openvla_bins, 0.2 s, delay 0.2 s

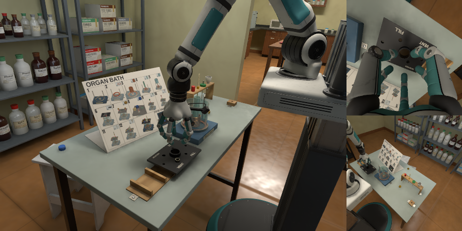R 10 78 857, -4 90 43, -87 18 -45, 57, tips 0 -37 147, 35 -12 146, 22 30 146, -21 29 146, -35 -12 147. Base. Camera 552, 5 -90 -43

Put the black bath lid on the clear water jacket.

128 131 129 128 128 128 93 128 128 128 128 128 128 128 128 128 128 128 128 128 128 128 128 128 128
